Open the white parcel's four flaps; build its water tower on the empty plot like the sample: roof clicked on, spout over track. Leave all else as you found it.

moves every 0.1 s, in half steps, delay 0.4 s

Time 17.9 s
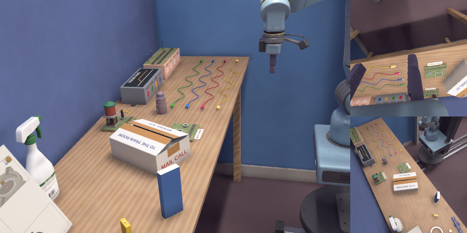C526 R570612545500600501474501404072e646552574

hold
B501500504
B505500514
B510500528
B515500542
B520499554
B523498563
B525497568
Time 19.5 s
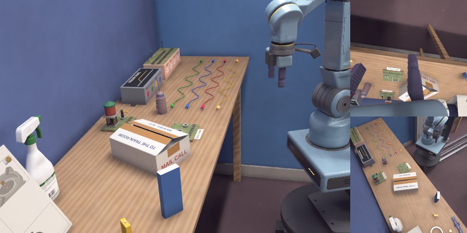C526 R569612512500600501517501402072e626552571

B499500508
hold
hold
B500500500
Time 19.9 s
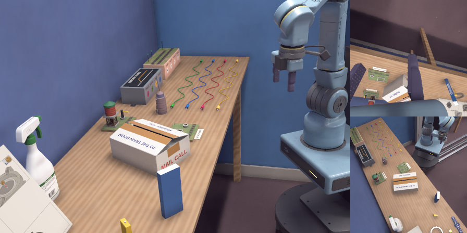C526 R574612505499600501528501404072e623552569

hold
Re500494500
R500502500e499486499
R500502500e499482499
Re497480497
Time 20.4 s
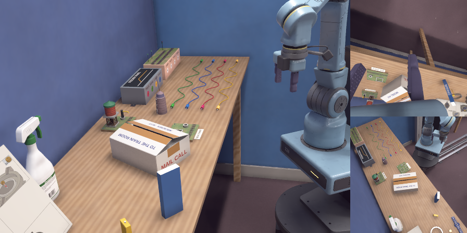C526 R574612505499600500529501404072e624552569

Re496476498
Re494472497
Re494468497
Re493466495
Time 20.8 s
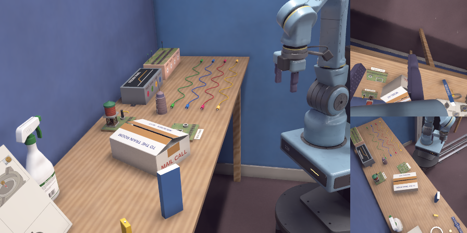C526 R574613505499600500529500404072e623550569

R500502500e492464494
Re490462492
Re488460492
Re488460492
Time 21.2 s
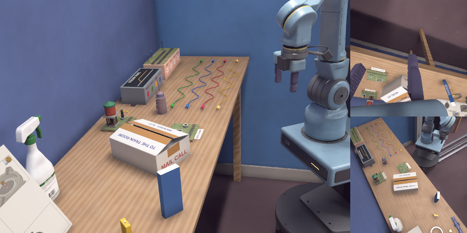C526 R574613505500600500529500404072e622544569

Re488460492
Re486460491
Re485460489
Re484462488
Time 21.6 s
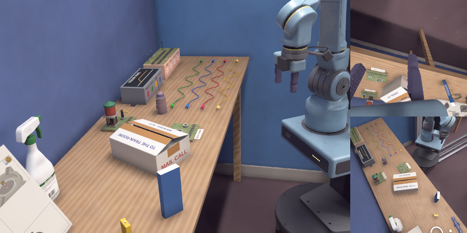C526 R574613505500600500529500404072e620536567

Re484462488
Re481462488
R499498499e481462488
Re479462486
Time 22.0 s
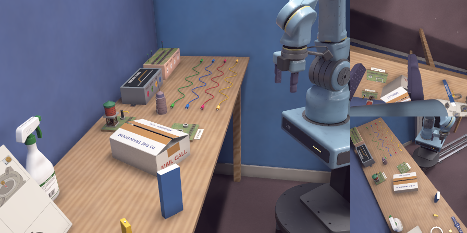C526 R574613505500600500529500404072e616525565

R500500500e481466485
Re484470488
Re485476489
Re489480491
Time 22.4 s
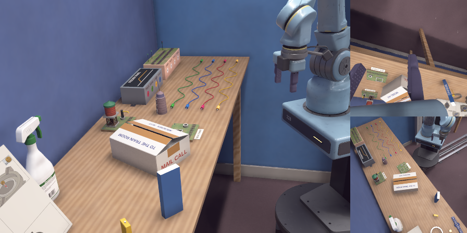C526 R574613505500600500529500404072e612517562

R500498500e490484492
Re492488494
hold
R500498500
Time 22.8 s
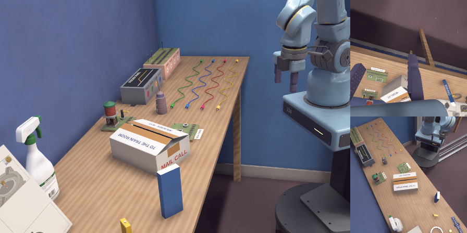C526 R574613505500600500529500404072e609512560

hold
hold
hold
R477504502501502501460
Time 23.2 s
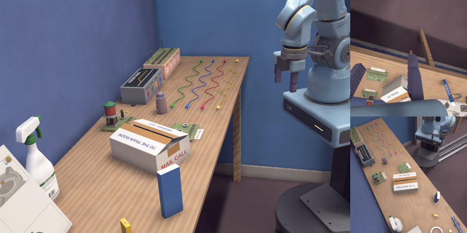C526 R574613505500600500529500404072e607510558

R450508505500506503460
R418514505500518506460
R395518507499528511460
R379522507501536516460
R376522510499540517466
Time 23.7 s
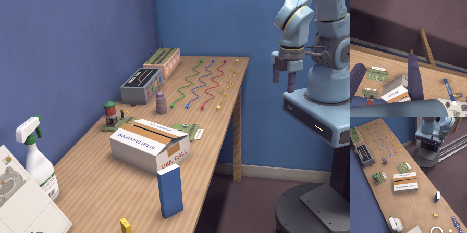C526 R571613505499600501528501404067e607510558

R378520509498540518500
R378520509495540518500
R377522507493540520500
R376522510493540520500
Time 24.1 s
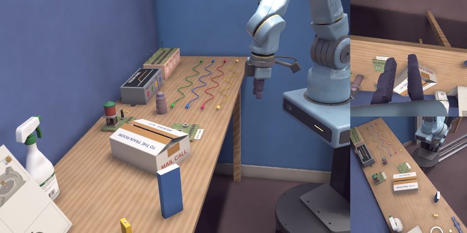C526 R548617507491600502506503400012e596514554

R378520509492540518500
R375520509491540519500
R372520508489540521500
R377520507488538519500
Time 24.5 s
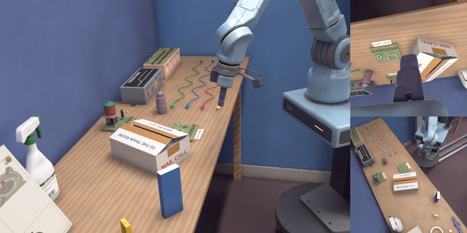C526 R521622509478597503476498403000e585520548

R382520508489534518500
R389522509489530515500
R416522506492518510500e449546495
R445518505497508506500
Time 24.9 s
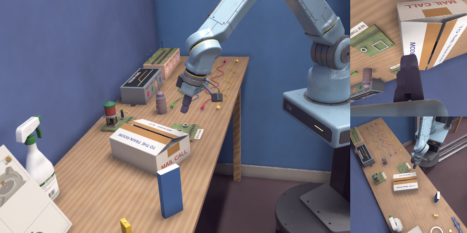C526 R494626512466594505450487415000e572530541

R476510500
R493504498499500501500
hold
R500498500
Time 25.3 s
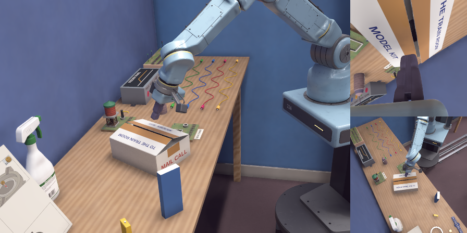C526 R474631514459591507437477426000e561542538

hold
hold
hold
R500498497
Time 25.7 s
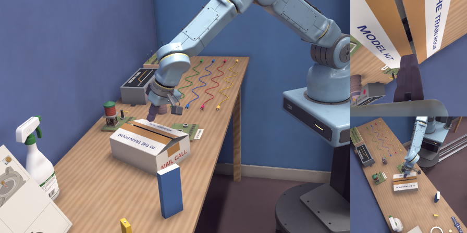C526 R472632514458591506437476426000e558544538

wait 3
R499512501
R499526501
R497536500
R497538500
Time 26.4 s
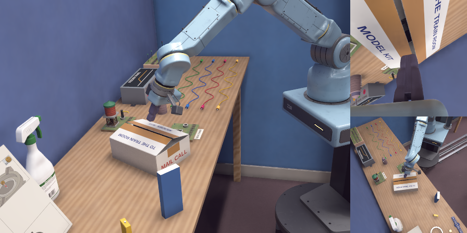C526 R472632513458590506437476426000e558544538

R497534500
R499526499
R496514496
R493504493
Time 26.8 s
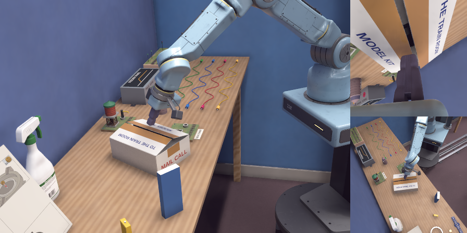C526 R471636513458591506437476426000e557546537

R493488493
R495478491
R489466488
R482460481
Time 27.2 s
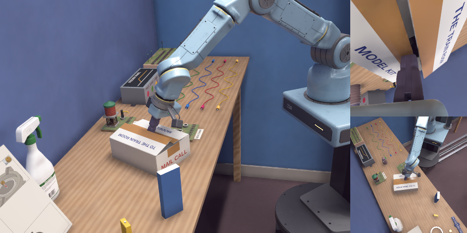C526 R471642513458591506437476426000e555550535

R477458472499500501500
R470462465497500503500
R465472456496500501500
R461484452494500503500
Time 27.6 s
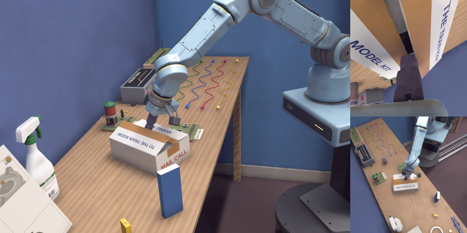C526 R469638511458591506437476426000e555550535

R457498450496500504500
R460514453496500504500
R466528460
R473536468497500503500
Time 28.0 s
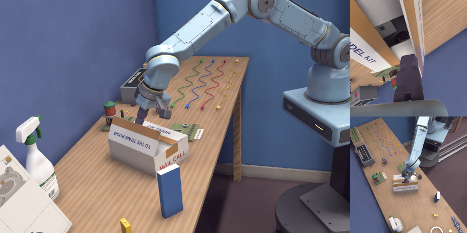C526 R463630503457590505437474426000e553553534

R478538476
R485534484
R492520491
hold
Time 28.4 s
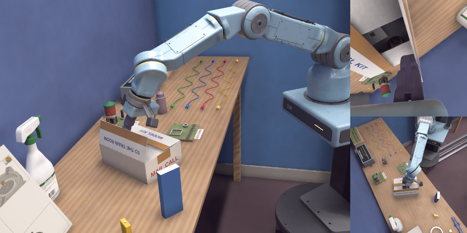C526 R454632493455589502438471427000e548567529

hold
hold
R507488507
R514474512500500503500
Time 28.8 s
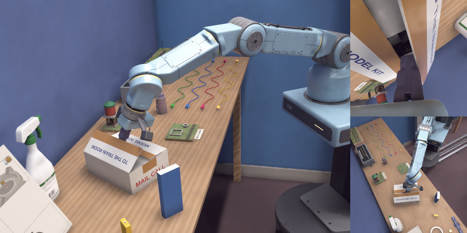C526 R451638490454589501438469427000e545577527

R515462505498502510500
R513462488496506517540
R510466469493510525540
R506468456491512532540
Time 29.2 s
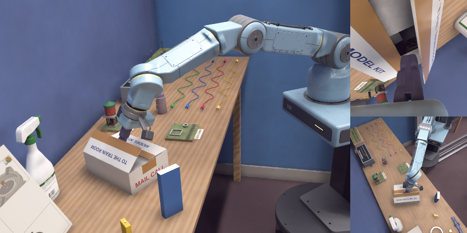C526 R452637491454589501438469427000e545575527

R503476459493510528536
R503480470495508521500
R502488485498504513500
hold
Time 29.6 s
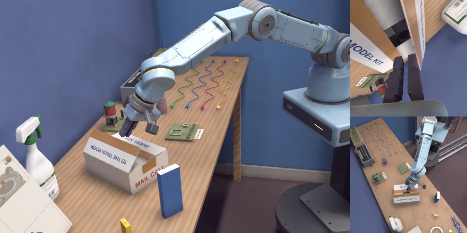C526 R454629487441581501441457432014e552565524

hold
hold
hold
hold
